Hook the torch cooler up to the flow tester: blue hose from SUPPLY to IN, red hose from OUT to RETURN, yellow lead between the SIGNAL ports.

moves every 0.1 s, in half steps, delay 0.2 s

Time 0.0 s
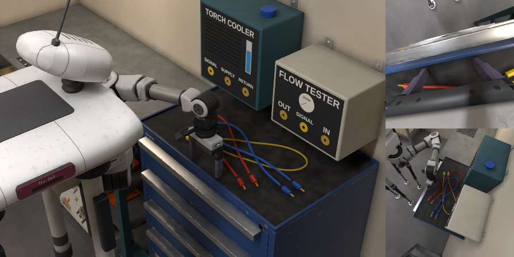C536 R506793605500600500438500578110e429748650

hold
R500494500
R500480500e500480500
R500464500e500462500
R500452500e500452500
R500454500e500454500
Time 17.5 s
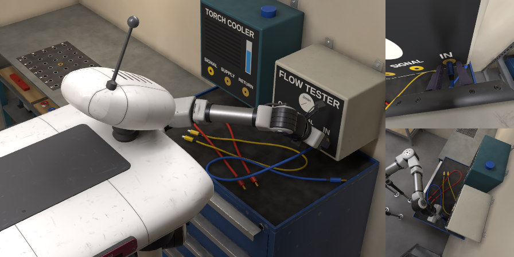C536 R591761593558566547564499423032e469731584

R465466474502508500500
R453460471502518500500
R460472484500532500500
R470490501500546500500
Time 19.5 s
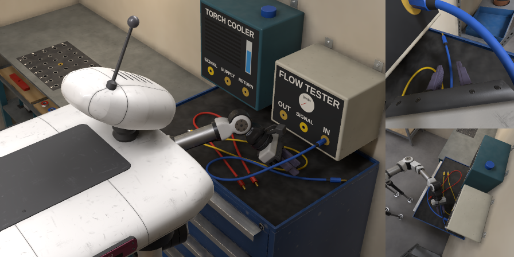C536 R576788592575565484479500402032e447772578

hold
R500500500
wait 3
R510504499
R521510496
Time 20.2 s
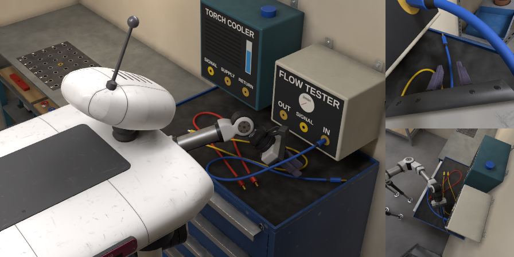C536 R577788592575565484479500402032e448772578

R531520493
R533526493500498498500
R527526495
R516522498
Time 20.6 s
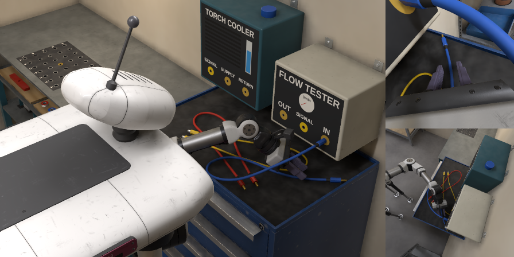C536 R582792591575564485480500402032e452773580

R508512499
hold
hold
R500502500500500500475
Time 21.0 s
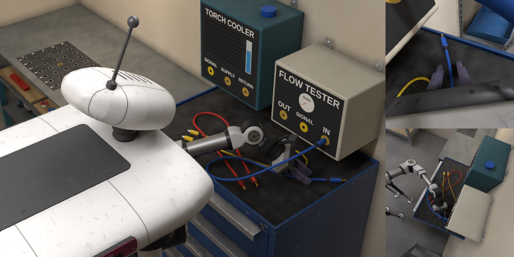C536 R584794590575564485480500402032e454775580

hold
hold
hold
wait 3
R502502500500500500497
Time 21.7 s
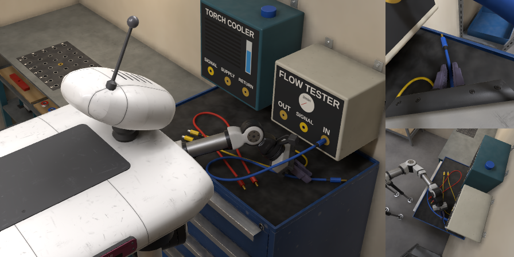C536 R584794590575564485480500402007e453775579

hold
hold
R492500501500502502500
R479498504500504502500
R463496506500508500500
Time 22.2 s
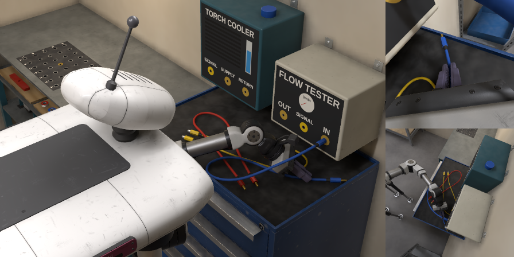C536 R584794590575564485480500402007e453775579

R451494507500514500500
R445494508500522500500
R445496506500528500500
R445500502500530500500
